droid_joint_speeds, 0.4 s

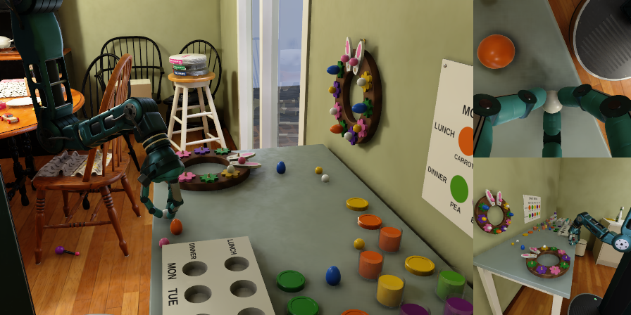R joints 52 -5 120 -15 -78 -159, 257 -273 24, 0 0 -100, -26 97 0, 14, tips 0 -15 152, 13 8 152, -13 8 152. Torso joints 735. Base. Camera -44 -1158 521, 45 81 -37, 87 -50 -2

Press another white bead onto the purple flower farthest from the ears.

[-0.37, 0.07, 0.58, -0.11, -0.65, -0.02, 0.86, 0.000, 0.000, 0.000, 0.000, 0.000, 0.000, 0.000, 0.000, 0.000, 0.000, 0.000, 0.000, 0.000]
